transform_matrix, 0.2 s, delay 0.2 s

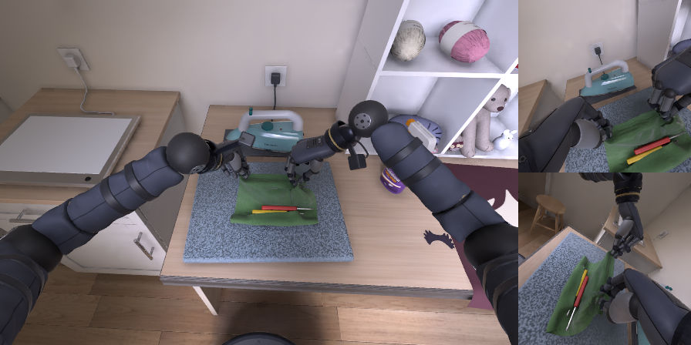R 522 -110 877, -3 1 -100, 19 98 0, 0, tips 17 49 120, 24 61 125, 5 55 123, -10 43 56, -22 42 51. L 531 37 894, -1 -38 -93, -100 -1 1, 0, tips 15 -43 125, 21 -51 126, 5 -49 126, -13 -47 122, -28 -49 109. Base. Head 0 50. Camera 127 0 1379, 64 0 -77, 0 -100 0
right matrix: -0.981 0.193 -0.034 0.522 0.193 0.981 0.006 -0.110 0.034 0.000 -0.999 0.877; gripper: 0.000; thumb: 0.017 0.049 0.120; index: 0.024 0.061 0.125; middle: 0.005 0.055 0.123; ring: -0.010 0.043 0.056; little: -0.022 0.042 0.051
left matrix: 0.010 -1.000 -0.010 0.531 -0.927 -0.006 -0.376 0.037 0.376 0.013 -0.927 0.894; gripper: 0.000; thumb: 0.015 -0.043 0.125; index: 0.021 -0.051 0.126; middle: 0.005 -0.049 0.126; ring: -0.013 -0.047 0.122; little: -0.028 -0.049 0.109
base: 0.000 0.000 0.000
head: 0.000 0.874

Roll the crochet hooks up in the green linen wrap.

right matrix: -0.979 0.202 -0.034 0.516 0.202 0.979 0.007 -0.110 0.035 0.000 -0.999 0.878; thumb: 0.018 0.068 0.110; index: 0.021 0.043 0.118; middle: 0.006 0.045 0.118; ring: -0.011 0.043 0.056; little: -0.021 0.041 0.051
left matrix: 0.001 -1.000 -0.004 0.523 -0.927 0.001 -0.375 0.038 0.375 0.004 -0.927 0.896; thumb: 0.017 -0.063 0.116; index: 0.020 -0.037 0.120; middle: 0.005 -0.042 0.123
head: 0.000 0.872
